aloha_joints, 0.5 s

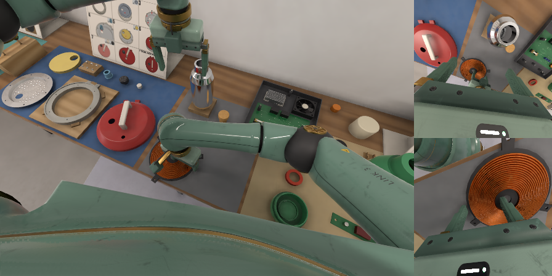R joints 60 -10 -96 79 87 -102 -38, 313 126 17, 0 0 -100, 31 95 0, 74. L joints 97 33 -91 94 127 -110 96, 499 151 251, 0 0 -100, 0 -100 0, 110. Torso joints 368. Base. Camera 119 12 586, 46 9 -88, 18 -98 0
[1.701, 0.577, -1.581, 1.635, 2.220, -1.920, 1.678, 1.00, 1.042, -0.170, -1.668, 1.376, 1.513, -1.784, -0.661, 0.67, 0.368, 0.000, 0.000, 0.000]

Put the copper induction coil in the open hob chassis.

[1.701, 0.577, -1.581, 1.635, 2.220, -1.920, 1.678, 1.00, 1.041, -0.170, -1.667, 1.375, 1.514, -1.784, -0.664, 0.25, 0.368, 0.000, 0.000, 0.000]
